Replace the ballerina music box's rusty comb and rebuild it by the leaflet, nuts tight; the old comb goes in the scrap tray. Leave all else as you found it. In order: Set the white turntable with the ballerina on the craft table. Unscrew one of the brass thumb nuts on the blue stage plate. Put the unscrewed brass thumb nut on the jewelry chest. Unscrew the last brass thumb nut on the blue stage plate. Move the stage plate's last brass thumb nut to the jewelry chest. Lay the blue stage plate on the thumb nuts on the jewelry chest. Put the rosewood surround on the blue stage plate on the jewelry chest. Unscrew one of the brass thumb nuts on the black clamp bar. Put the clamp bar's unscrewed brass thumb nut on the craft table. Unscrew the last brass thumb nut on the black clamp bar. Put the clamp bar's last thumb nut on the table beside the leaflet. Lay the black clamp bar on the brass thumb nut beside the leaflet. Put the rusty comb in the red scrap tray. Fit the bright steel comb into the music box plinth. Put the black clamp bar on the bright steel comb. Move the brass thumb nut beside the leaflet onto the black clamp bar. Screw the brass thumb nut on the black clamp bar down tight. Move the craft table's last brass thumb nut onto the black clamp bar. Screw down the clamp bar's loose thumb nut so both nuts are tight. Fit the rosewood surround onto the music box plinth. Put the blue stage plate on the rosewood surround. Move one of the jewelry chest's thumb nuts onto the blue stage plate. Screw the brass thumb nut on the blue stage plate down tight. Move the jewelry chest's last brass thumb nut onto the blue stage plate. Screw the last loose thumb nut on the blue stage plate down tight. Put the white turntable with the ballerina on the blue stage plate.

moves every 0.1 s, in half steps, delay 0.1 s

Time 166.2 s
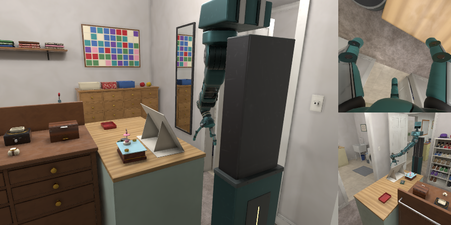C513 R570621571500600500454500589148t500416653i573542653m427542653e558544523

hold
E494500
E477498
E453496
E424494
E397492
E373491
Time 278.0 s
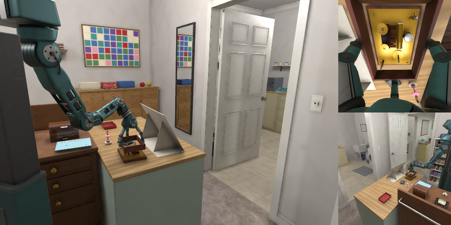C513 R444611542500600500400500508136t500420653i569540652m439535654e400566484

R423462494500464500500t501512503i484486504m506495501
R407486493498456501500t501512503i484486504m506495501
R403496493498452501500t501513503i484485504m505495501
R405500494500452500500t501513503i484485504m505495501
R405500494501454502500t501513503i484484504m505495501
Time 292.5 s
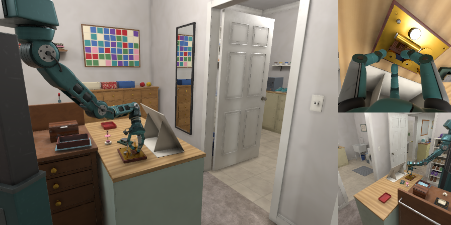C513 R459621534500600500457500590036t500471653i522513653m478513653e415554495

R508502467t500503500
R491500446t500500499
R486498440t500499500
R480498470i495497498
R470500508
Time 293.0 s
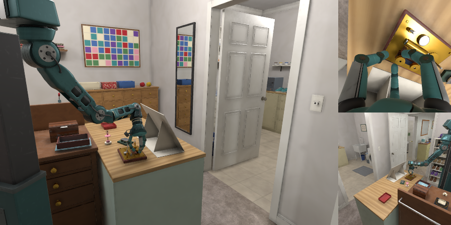C513 R460621526500600500457500590034t500475652i523513653m478513653e414558489

R460504531500494500500i499500500
R456504538500488500500
R484502530500496500500
R523496524500508500500
R550496524500508500500
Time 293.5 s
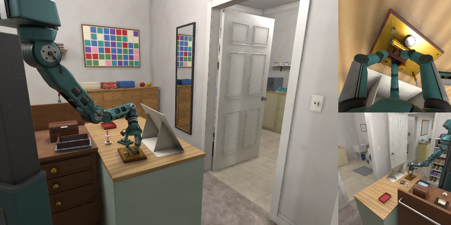C513 R453622532500600500455500589035t500472653i522513653m478513653e410559491

R556498523
R536500500t500506498
R508502467
R492500448t500501500
R487498439t500499500i498499499
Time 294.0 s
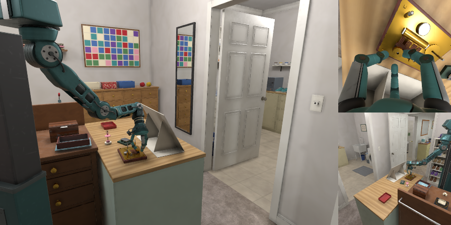C513 R462622532500600500457500590036t500476652i526515654m478513653e416554494

R480498470i495497498
R469502509i498499499
R458504532501494502500
R455504536501488502500
R484500530498496501500m505497498
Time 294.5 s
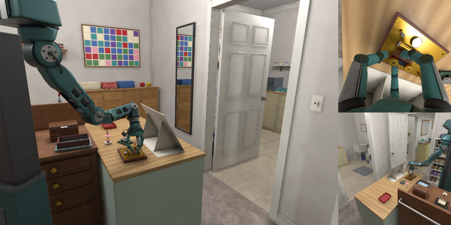C513 R455622529500600501455499589036t500474652i522513652m475514654e411560489

R524496526498508501500m502499499
R549498522500508500500
R555498521t500504499
R535500498t500506498
R508500467t500503499
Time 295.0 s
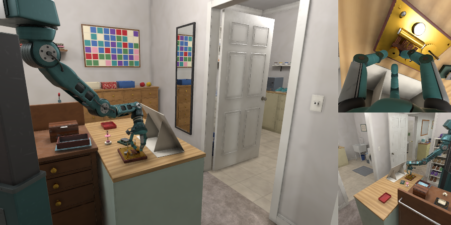C513 R462621535500600500457500590034t500474652i522513652m479512652e417551497

R492500448t500501500
R488500441t500499500
R479498472t500499501i495497499
R469500509i498499499
R458504532501492502500i499500500
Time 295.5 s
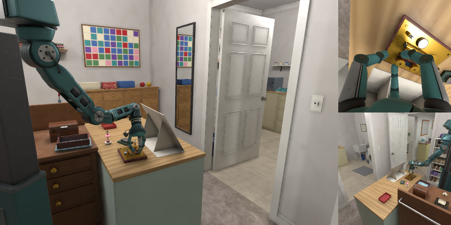C513 R459621526501600501457500590035t500475652i522513652m476514653e413559488

R454504537501488502500
R482500531498498501500m506497499
R523496524497508499500m502499499
R548498521500508500500
R555498521t500503499
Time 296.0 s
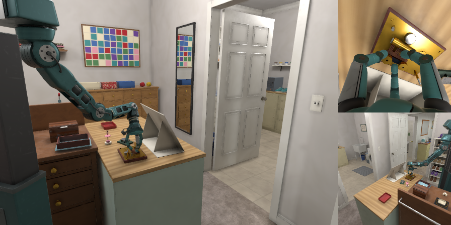C513 R455621533500600499457501590035t500471654i522512652m479512652e413556493

R536500500t500505498m499500500
R508502467
R492500448
R489500443
R487502484
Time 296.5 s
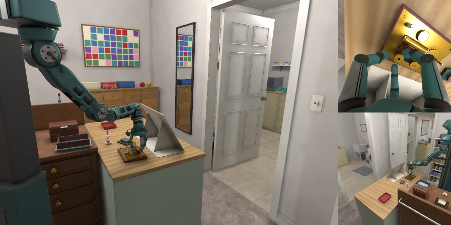C513 R461621528500600500457500590035t500475652i524514653m478513652e415556491

R484506526
R487506533
hold
Rt500499500
hold
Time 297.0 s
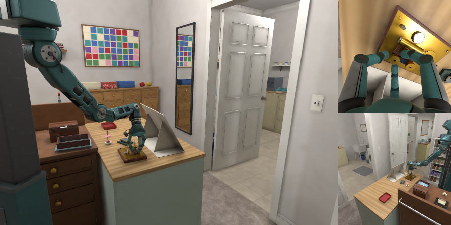C513 R458622531500600500457500590034t500475652i522513653m478513652e414557492

R501498497
hold
Rt500504500i496497500m504498500
hold
Rt500504500i496497500
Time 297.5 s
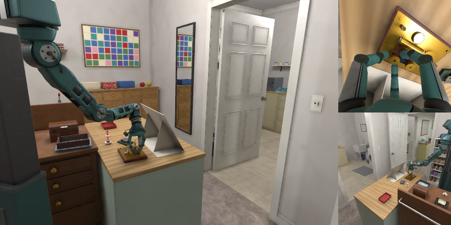C513 R458622531500600500457500590030t500476652i520512653m479512652e414557492

Rt500504500i495497500m504498500
Rt500504500i495497500m504498500
Rt500504501i495497500
Rt500499500i499499499m501500500
Rt500503499i495497497m505497498
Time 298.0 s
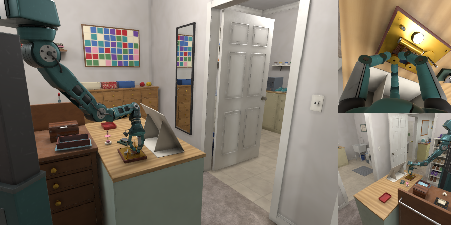C513 R458622531500600500457500590021t500481653i515509653m482510653e414557492

Rt500506497i491495495m509495496
Rt500509496i489493494m511493494
hold
hold
hold
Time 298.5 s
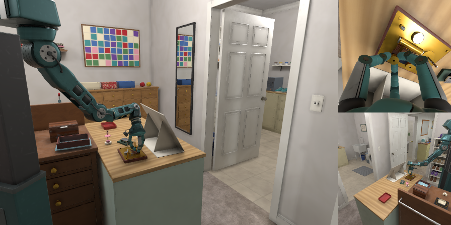C513 R458622531500600500457500590019t500482652i514508652m484509652e414557492

hold
R499498498
hold
R499498498
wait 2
R499500498500492500500
R499500498500482500500
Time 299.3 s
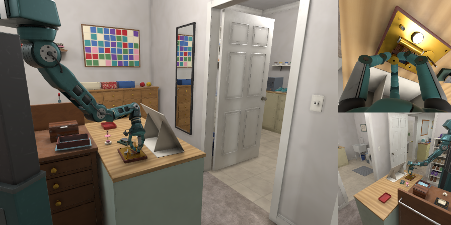C513 R458622531500600500457500590019t500482652i514508652m484509652e414557492

R499498498500480500500
R499498498500478500500
R499498498500472500500
R499498498500468500500
R500496500500466500500
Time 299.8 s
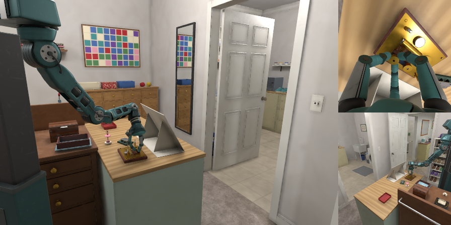C513 R458622530500600500440500580019t500482652i514508652m484509652e411560489

R500496500500466500500
R500494500500468500500
R500492500499472498500
R500494500499484498500
R500496500
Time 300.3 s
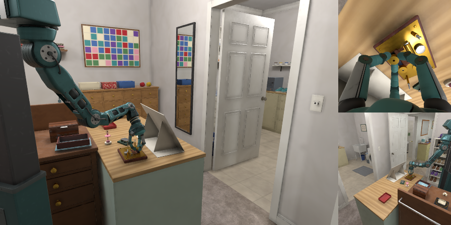C513 R458620530500600500419500559019t500482652i514508652m484509652e408563485

R500496500
Rt500508496i491494495m509494495
R500500500
Ri491494495m509494495
Ri491494495m509494495
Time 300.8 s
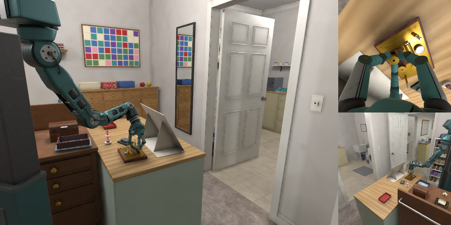C513 R458620530500600500418500557019t500482652i514508652m484509652e408563485

Ri491493495m509493495
Ri491493495m509493495
Ri491493495m509493495
R500498500i491493495m508493495
R500492500i491493495m508493496
R500482500i491493495m508493496
R499466498i491493495m508493496
R501454493i491493495m509493495
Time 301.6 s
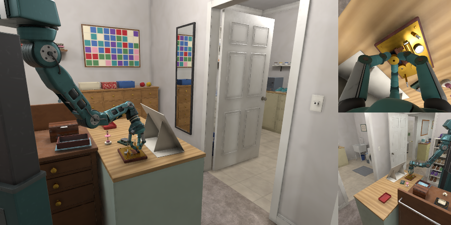C513 R458618530500600500418500557019t500482652i514508652m484509652e408563485

R504458464501506502500i491493495m509493495
R509470433501514502500i491493495m509493495
R513484411500518500500i491493495m508493495
R515500401500520500500i491493495m508493495
R513530411500518500500i491493495m508493496
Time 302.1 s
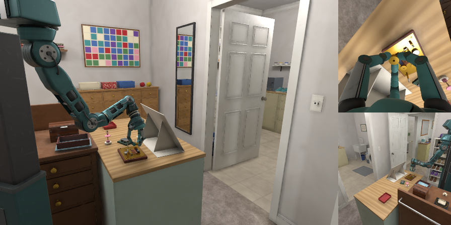C513 R460609518500600501423500564019t500482652i514508652m484509652e407566478

R509556433500514500500i492493495m508493496
R504572464i492493495m508493496
R501574488i492493495m508493495
R500564500i492493495m508493495
R501548502i492493495m508493495
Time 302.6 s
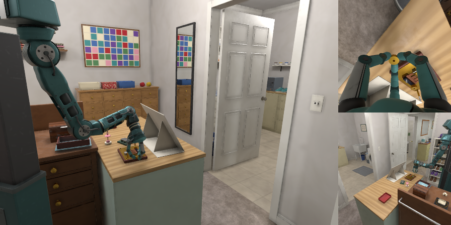C513 R462623503500600501430499571019t500482652i514508652m484509652e404571468

R500532500500500500500i492493495m508493496
R498524501t500509496i492493495m508493496
R498518501i492493495m508493496
R500512500i492493496m508492496
R500506500i492493496m508492496
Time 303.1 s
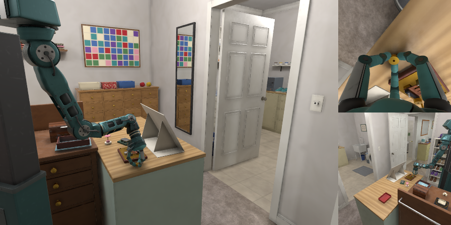C513 R462632503500600501430499571019t500482652i514508652m484509652e404571468

Ri492493496m508492496
Ri492493496m508492496
Ri492493496m508492496
Ri492493495m508492495
Ri492493495m508492495
R500500500i492493495m508492495
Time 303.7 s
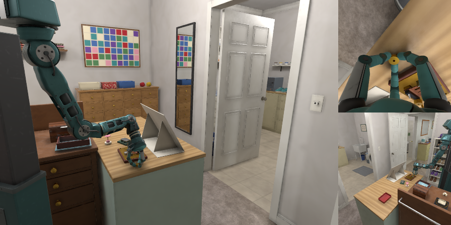C513 R462633503500600501430499571019t500482652i514508652m484509652e404571468

Ri492493496m508492496
Ri492493496m508492496
Ri492493496m508492496
Rt500507496i493494496m507493496
Rt500503499i497497499m503497499
Rt500499500i501500500m499500500
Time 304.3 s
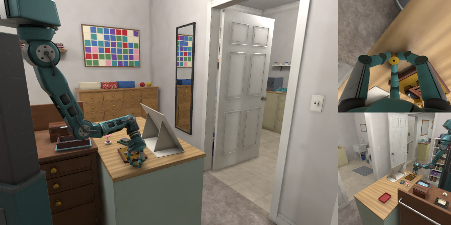C513 R462633503500600501430499571019t500482652i514508652m484509652e404571468

Rt500499500
Rt500499500i502501500m498501500
Rt500498500i502501500m498501500
Rt500496500i504502500m496502500
Rt500496500i504503500m496502500
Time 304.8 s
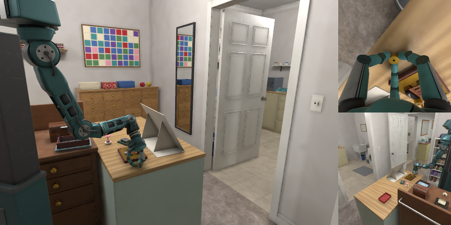C513 R462633503500600501430499571024t500479652i516509652m482511652e404571468

Rt500496500
Ri501501500
hold
hold
R500476500t500501500
R500450500
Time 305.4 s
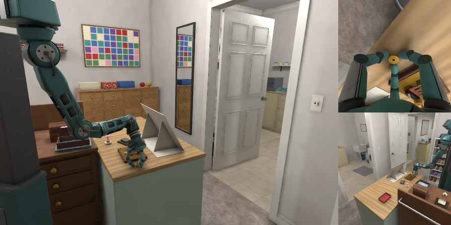C513 R462632503500600501430499571031t500475652i519511652m479512652e404571468

R500426500i502501500
R499414503500498500500
R496416522500484500500i502501500
R491432545498468501500t500499500
R486462561498458501500t500499501
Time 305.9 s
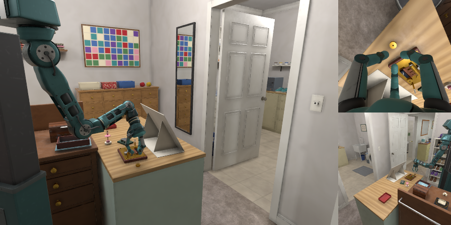C513 R461612506500600501424499565032t500476652i521512652m478513652e404570469

R484486571500452500500i501501501
R483498573500448500500
R485498572500448500500
R484498571502450499500
R484500566503452501500
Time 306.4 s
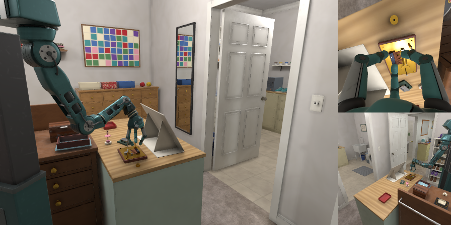C513 R457609525500600500403500525034t500475653i522513653m478513652e404568476

R486500561502458499500
R488500555502462499500
R489504546500468500500
R493508535500476500500
R494516519503486501500
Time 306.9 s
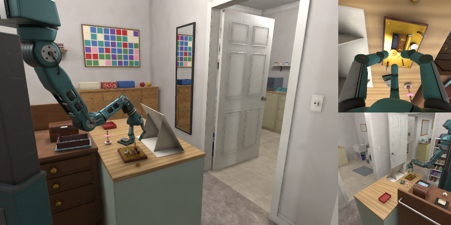C513 R454609540500600499401500489034t500475653i522513653m478513652e404566482

R496520506503494501500
R500516500
hold
hold
hold
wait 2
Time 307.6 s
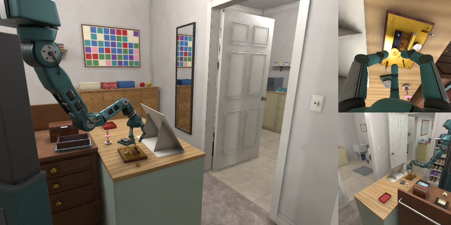C513 R453613542500600501401500485034t500475653i522513653m478513652e404566482

hold
R500520500
R503538501499500498500
R512542501
R522534504
R530518505
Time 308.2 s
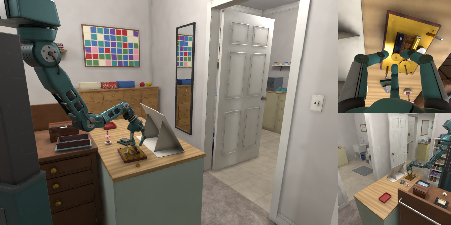C513 R455620542500600500401500485034t500475653i522513653m478513652e404566482

R528504502
R503500487
R473500473
R456500466
R455500469
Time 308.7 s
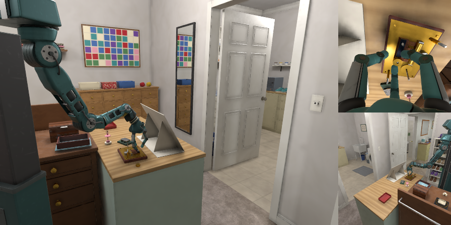C513 R455621540500600501401501485037t500475653i522513653m474515653e404566481

R470500497m505497499
R486500534m502499500
R493500553
R491500558t500503499
R490502538t500505498
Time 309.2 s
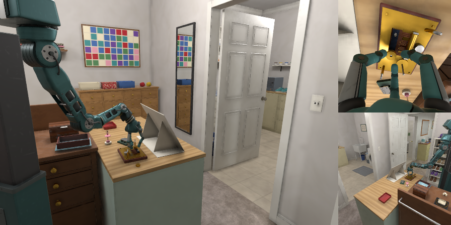C513 R450621543500600500401501485036t500471654i522513653m478513653e401567481

R496500513500500500500
R497498499
Rt500499501
hold
hold
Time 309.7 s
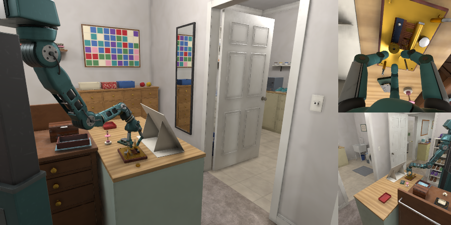C513 R449621546500600500401500485034t500475653i522513653m478513653e402565485

hold
R501502502
hold
hold
hold
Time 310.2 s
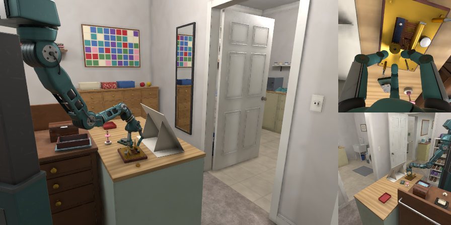C513 R449622547500600500401500485034t500474653i522513653m478513653e402565485

hold
R519500493
R539500485
R551500481
R550498479i497498499
